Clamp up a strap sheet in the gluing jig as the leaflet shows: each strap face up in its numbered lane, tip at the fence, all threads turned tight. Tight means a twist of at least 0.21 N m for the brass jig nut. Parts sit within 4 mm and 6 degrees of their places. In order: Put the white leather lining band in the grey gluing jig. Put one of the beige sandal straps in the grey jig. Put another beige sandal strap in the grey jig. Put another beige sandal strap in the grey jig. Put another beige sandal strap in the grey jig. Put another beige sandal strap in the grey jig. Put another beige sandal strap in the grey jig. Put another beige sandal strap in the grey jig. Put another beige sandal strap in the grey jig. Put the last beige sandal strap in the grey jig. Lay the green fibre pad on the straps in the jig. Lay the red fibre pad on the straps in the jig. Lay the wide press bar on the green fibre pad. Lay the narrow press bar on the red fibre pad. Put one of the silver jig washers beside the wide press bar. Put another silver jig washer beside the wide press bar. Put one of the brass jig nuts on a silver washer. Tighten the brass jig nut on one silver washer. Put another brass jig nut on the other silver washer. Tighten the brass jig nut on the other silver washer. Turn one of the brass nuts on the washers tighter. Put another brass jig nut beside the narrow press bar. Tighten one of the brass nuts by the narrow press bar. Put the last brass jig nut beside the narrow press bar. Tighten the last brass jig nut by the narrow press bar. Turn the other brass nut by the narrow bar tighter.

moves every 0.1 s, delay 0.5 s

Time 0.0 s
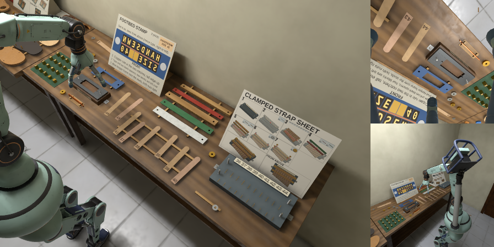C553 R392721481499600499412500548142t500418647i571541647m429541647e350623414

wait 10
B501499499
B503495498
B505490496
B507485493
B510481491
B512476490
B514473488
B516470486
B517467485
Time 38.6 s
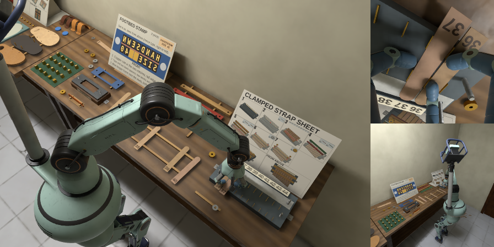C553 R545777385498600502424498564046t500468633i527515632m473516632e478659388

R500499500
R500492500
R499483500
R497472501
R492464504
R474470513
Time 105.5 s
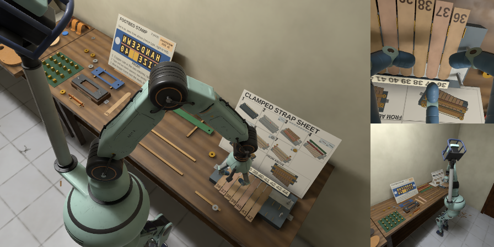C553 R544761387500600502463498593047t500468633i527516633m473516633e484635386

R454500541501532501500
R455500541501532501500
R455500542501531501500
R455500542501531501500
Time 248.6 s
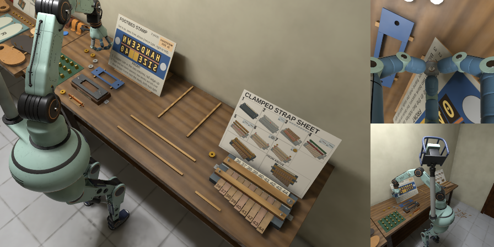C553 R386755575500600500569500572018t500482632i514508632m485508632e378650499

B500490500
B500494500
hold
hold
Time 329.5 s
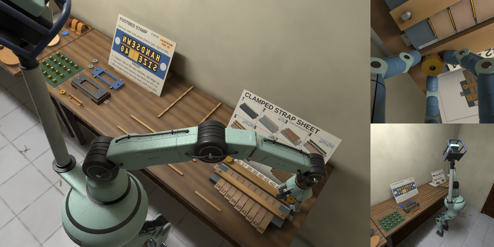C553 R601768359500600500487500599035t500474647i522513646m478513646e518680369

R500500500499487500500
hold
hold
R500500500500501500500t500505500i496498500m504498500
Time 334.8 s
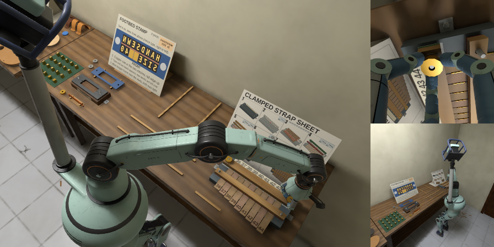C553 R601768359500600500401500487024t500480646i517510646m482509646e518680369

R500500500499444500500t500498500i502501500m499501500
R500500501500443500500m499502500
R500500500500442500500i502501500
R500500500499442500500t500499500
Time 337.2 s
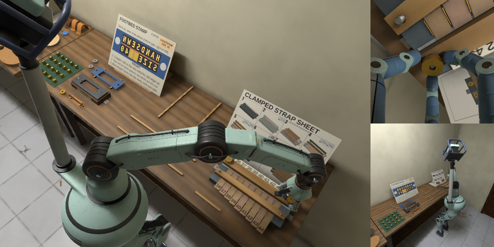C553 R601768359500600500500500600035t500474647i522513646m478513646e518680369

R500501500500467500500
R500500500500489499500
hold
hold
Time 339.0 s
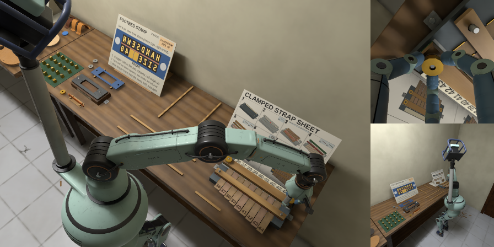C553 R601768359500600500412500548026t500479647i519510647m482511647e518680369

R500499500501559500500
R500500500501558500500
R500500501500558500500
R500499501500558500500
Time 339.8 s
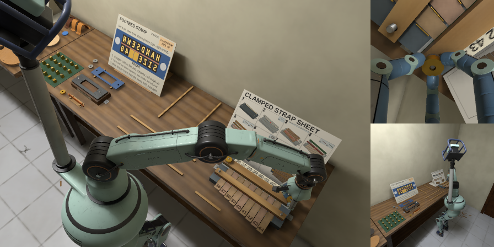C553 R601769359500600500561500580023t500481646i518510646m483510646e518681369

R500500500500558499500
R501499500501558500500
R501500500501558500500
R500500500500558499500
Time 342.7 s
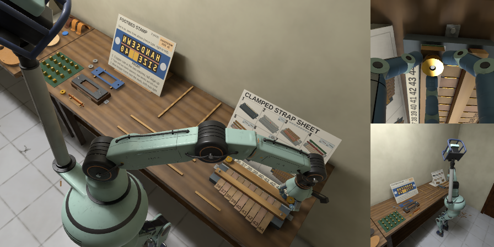C553 R601769359500600500419500441032t500476646i521512646m479511646e518681369

R500500500499441501500
R500500500499442501500
R500500500500442500500
R500500500500442500500i501500500
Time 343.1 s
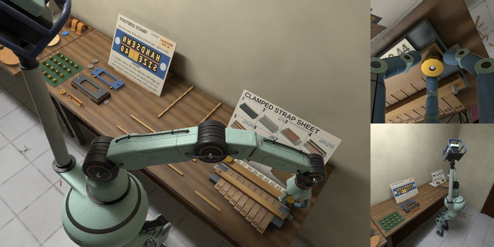C553 R601769359500600500495500400034t500475646i522513646m478512646e518680369

R500500500499442500500
R500500500499442501500
R500500500500442501500
R500500500500442500500
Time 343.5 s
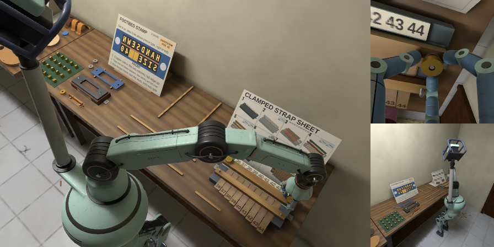C553 R601769359500600500574500433035t500474646i522513646m478513646e518680369

R500500500499442500500
R500500500499442500500
R500500500499442500500
R500500500499442500500
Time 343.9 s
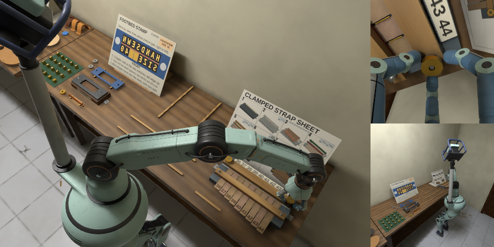C553 R601769359500600500599500515036t500474646i523513646m478513646e518681369

R500500500500442501500
R500500500500441501500
R500500500499442500500
R500500500499442500500
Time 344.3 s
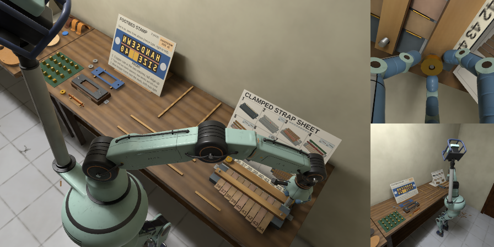C553 R601769359500600500551500586036t500474646i523513646m478513646e518680369

R500500500500442500500
R500500500500447500500
R500500500500467500500
R500500500500488500500
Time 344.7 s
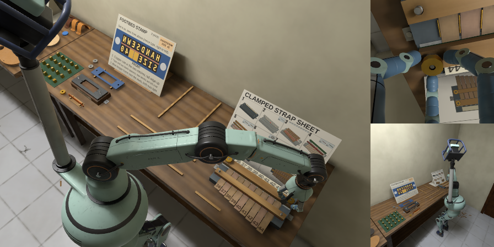C553 R601769359500600500465500594036t500474646i523513646m478513646e518681369

R500500500
hold
Rt500504500i496498500m503498500
hold
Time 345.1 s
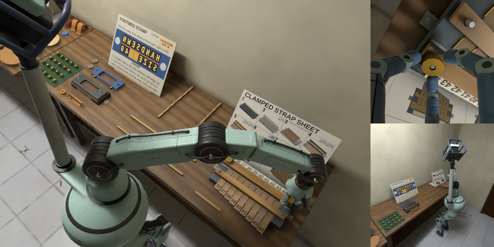C553 R601769359500600500408500540036t500474646i523513646m478513646e518681369

Rt500504500m503498500
R500500500500501500500t500504500i496498500m504498500
Ri496498500
R500500500500502500500t500501499i498499499m501499499
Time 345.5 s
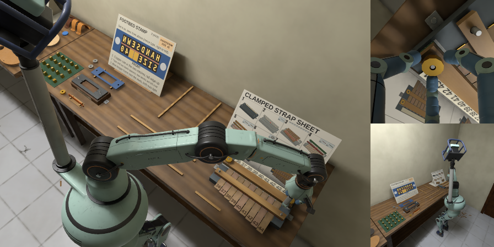C553 R601769359500600500407500536035t500475646i522512646m478513646e518681369

R500500500500507500500t500505498i493496497m506496497
R500501500500527500500t500509496i488493494m511494495
R500500500500547500500t500510496i486493493m512493494
R500500500500556500500t500510495i485493492m513492493
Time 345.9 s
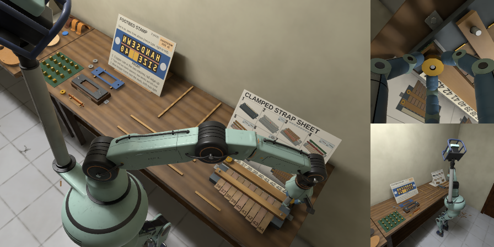C553 R601769359500600500407500537027t500479647i519511647m481511646e518681369

R500500500500558500500t500512494i484492491m514491492
R500500501501559499500t500513494i482491490m515490491
R500500501501558499500
R500499500501558500500
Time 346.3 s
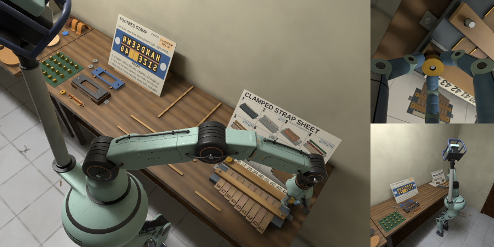C553 R601769359500600500428500570024t500480646i518509646m483510646e518681369

R500499500501559500500
R500500500500558500500
R500500501500558500500
R501500501501558500500
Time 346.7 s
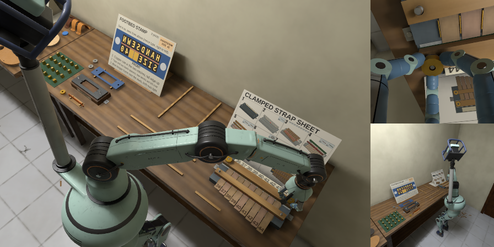C553 R601769359500600500508500600023t500480646i518509646m483510645e518680369

R501499500501558500500
R500499500501558499500
R500500500501559499500
R501500500501558500500
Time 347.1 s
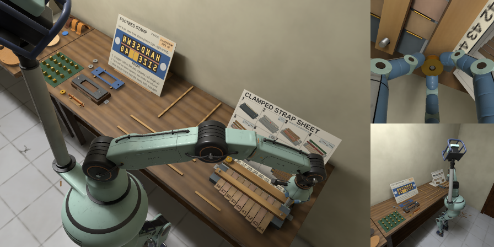C553 R601769359500600500582500557023t500480646i517509646m483510645e518681369

R501499500500558500500
R500500501500559500500
R500500500500559499500
R500500500501558499500
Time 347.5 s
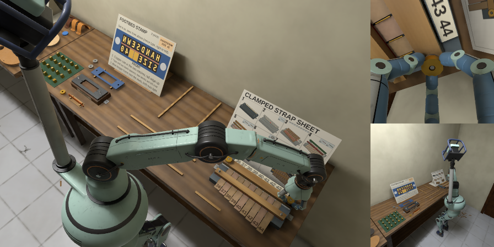C553 R601769359500600500596500472023t500480646i517509645m483509645e518681369

R500500500501558500500
R501499500500558500500
R500500500500558500500
R500500500500559499500
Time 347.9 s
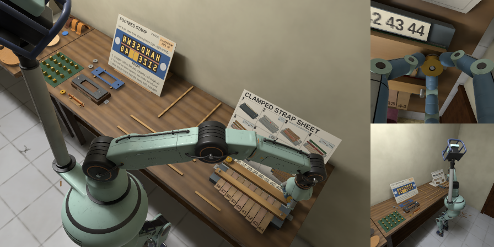C553 R601769359500600500539500408023t500481646i517510645m482510645e518681369

R500500500500558499500
R500499500501558500500
R500499500501554500500
R500500500500533500500
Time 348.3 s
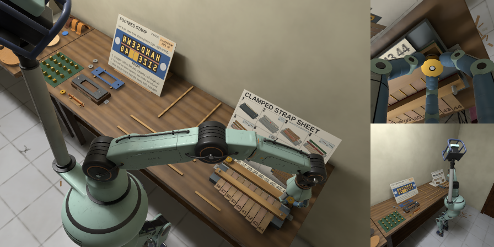C553 R601769359500600500454500411023t500481646i517510646m482510645e518681369

R500500501500512500500
Rt500511495i486492493m513492494
Rt500509496i489494494m510494495
Rt500507497i491495496m508495496
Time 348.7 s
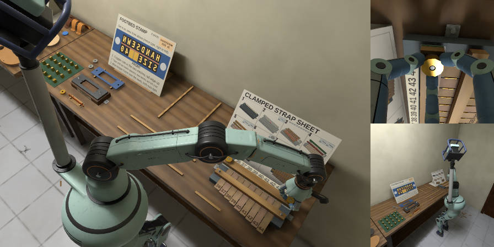C553 R601769359500600500403500477023t500481646i517510646m483510645e518681369

Rt500502499i496498499m503498499
R500500500500499500500t500499500i501500500m499500500
R500500500500497500500t500497500i502501500m497501500
R500500500500492500500t500497500
R500500500499473500500m498501500
R500500500499453500500m500501500
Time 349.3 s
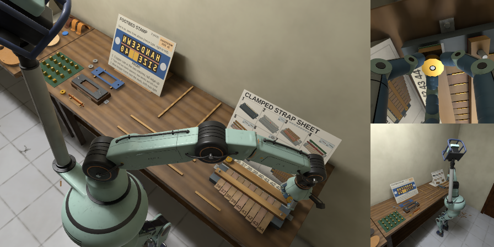C553 R601769359500600500401500487024t500481646i518510646m483510645e518681369

R500500500500443500500
R500500500500442500500
R500500500499442500500
R500500500499442500500m500499500
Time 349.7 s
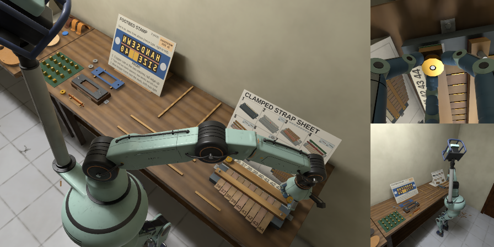C553 R601769359500600500403500476030t500477646i520511646m480511645e518681369

R500500500500442500500t500499500i501501500m499500500
R500500499500441500500t500498500
R500500499499441500500
R500500500499442500500m499501501
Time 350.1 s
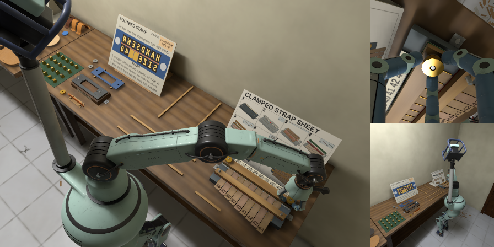C553 R601769359500600500453500411030t500477646i520511646m480512646e518681369

R500500501499442501500t500499501i501501501m499501501
R500500500499442501500
R500500500500441500500i501501500m499501500
R500500500500442500500
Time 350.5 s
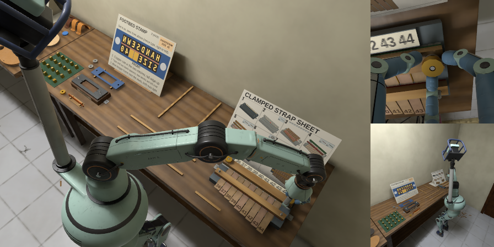C553 R601769359501600500539500408032t500475646i521512646m479512646e518680369

R500500500499442500500m499500500
R500500500499442500500
R500500500499441501500
R500500500499442501500
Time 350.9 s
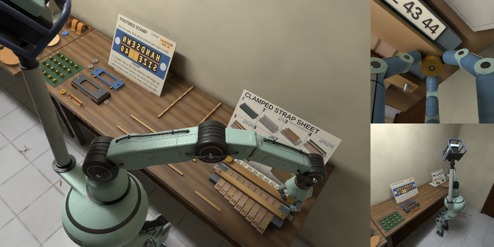C553 R601769359500600500596500472035t500474647i522513647m478513646e518681369

R500500500500442500500
R500500500500442500500
R500500500499442500500
R500500500499442500500
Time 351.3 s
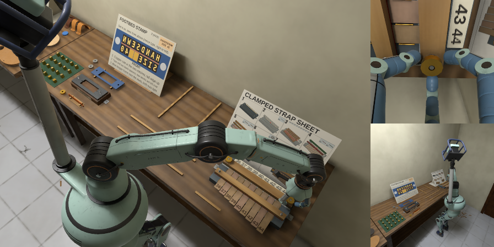C553 R601769359500600500582500557036t500474647i522513646m477513646e518681369

R500500500499442500500
R500500500499441500500
R500500500500442500500
R500500500500446500500
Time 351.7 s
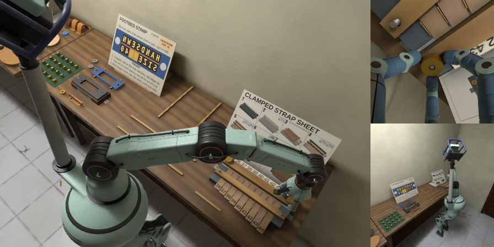C553 R601769359500600500509500600036t500474647i522513646m477513646e518681369

R500500500499466500500
hold
R500500500500499500500
hold
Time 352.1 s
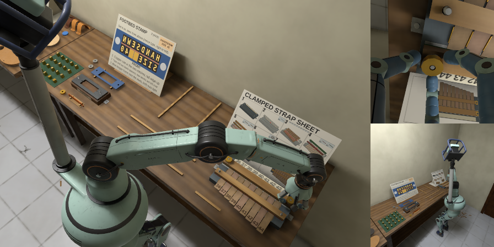C553 R601769359500600500428500569036t500474647i522513646m477513646e518681369

Rt500506500i496498500m504498500
hold
Rt500506500i496498500m504498500
R499500500500501500500t500505500i496498500m504498500
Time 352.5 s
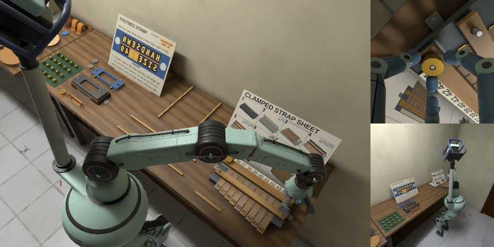C553 R601769359500600500406500535036t500474647i522513646m477513646e518681369

Rt500500499i501500500m504498500
Rt500503499i499499500m501500500
R500500500500501500500t500514493i485491492m514492492
Rt500525487i473484482m526485482
R500500499500505500500
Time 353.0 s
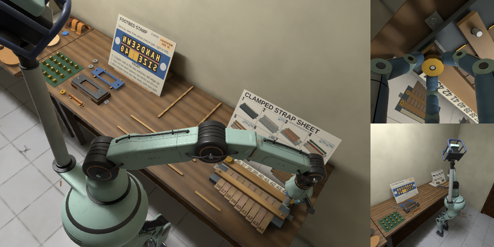C553 R601769359500600500406500535027t500479647i519511647m481511646e518681369

R499499500500525500500i474485483m526485483
R499499500501547500500t500524487i473485482m526484482
R499499500501556500500t500525486i472484480m528483480
R499499500501558500500t500528483i468482476m531481476
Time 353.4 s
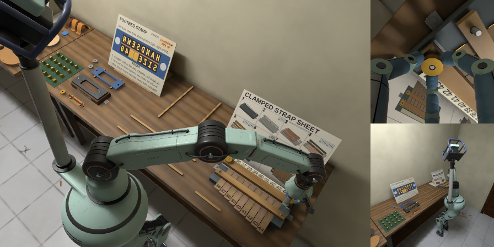C553 R601769359500600500407500537024t500480647i518510646m483510646e518681369

R500499500500559500500t500531481i466480473m534480472
R500499500500560500500
R500499500501558500500t500530481m534479472
R500499500501558500500
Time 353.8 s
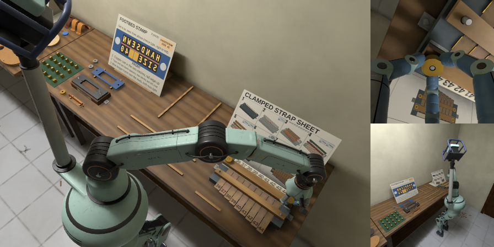C553 R601769359500600500434500576022t500481646i517510645m483510646e518681369

R500499501501559500500
R500499501501558499500
R500499500500559499500
R500499500500559500500
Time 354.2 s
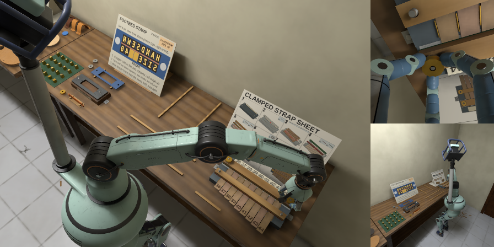C553 R601769359500600500517500598022t500482646i517510645m484510645e518681369

R500499500501559500500
R500499500501554499500
R501499500500534499500
R501499500500512500500
